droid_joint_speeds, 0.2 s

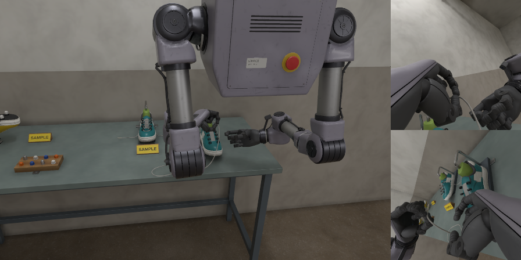R joints -18 3 105 81 -70 20, 309 -34 944, -27 96 2, 89 26 -38, 10, tips 16 29 109, 22 64 110, 5 43 75, -11 40 66, -27 37 60. L joints -24 -4 118 88 -59 -70, 336 7 993, 29 -80 -53, -51 34 -79, 0, tips 16 -41 108, 21 -52 109, 5 -45 64, -12 -42 57, -28 -40 52. Torso joints 587. Base. Camera -737 297 1496, 89 -16 -43, -17 -99 3

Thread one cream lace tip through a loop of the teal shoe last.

[0.28, -0.15, -0.32, -0.04, -0.48, 0.12, 0.90, 0.000, 0.000, 0.000, 0.001, -0.006, 0.000, 0.000, 0.000, 0.000, 0.000, 0.000, 0.000, 0.000, 0.000, 0.000, -0.01, -0.01, 0.00, 0.00, -0.01, -0.01, 1.00, 0.000, 0.000, 0.000, 0.000, 0.000, 0.000, 0.000, 0.000, 0.000, 0.000, 0.000, 0.000, 0.000, 0.000, 0.000, 0.000, 0.000, 0.000, 0.00]
